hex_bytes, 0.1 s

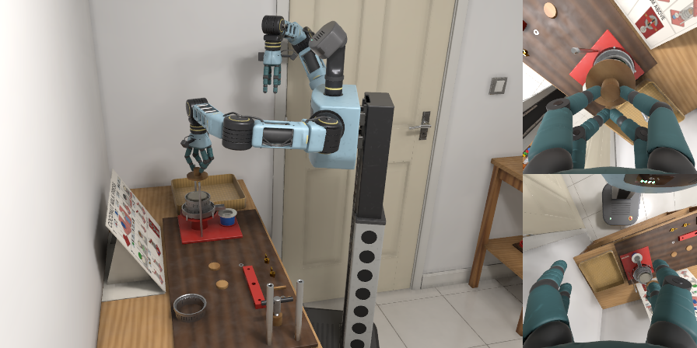R 45 441 1840, 0 100 0, -13 0 -99, 112, tips 19 -66 131, 19 66 131, -19 66 131, -19 -66 131. L -214 698 1655, 1 100 -1, -85 1 53, 20, tips 19 19 131, 19 -17 131, -19 -5 131, -19 6 131. Base. Camera 967, 0 40 92, 100 -1 0

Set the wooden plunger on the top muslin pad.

8028077FF8008008000008008008008008008008008008008008008007EC8188A7800800800F44800800800800800800800800800800800800800800800
